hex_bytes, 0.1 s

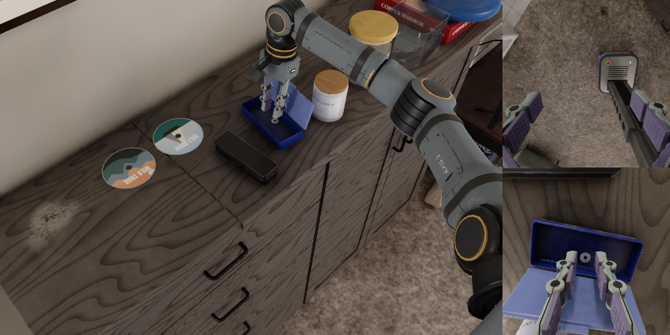R 41 786 827, -10 99 -9, -71 -1 71, 24. L -14 640 -209, 0 100 0, 3 0 100, 106. Camera 846, -1 77 63, 100 1 0

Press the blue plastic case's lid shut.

800800800800800800C71800800800800800800000
